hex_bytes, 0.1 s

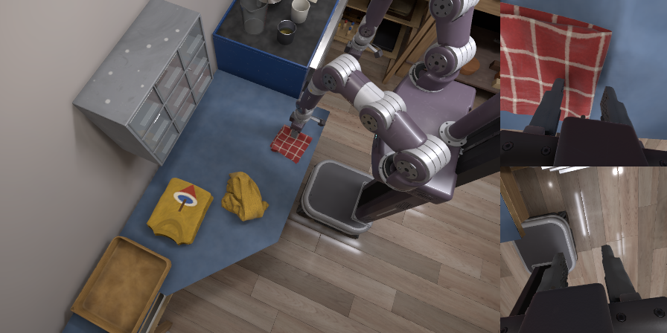R 447 1034 846, -1 100 1, 42 0 91, 44. L 218 1158 578, 0 100 -1, 51 1 86, 47. Base. Camera 1957, 0 94 33, 100 0 0

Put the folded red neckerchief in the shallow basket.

8008008008008008008868067FF85B8008008007A2800800800
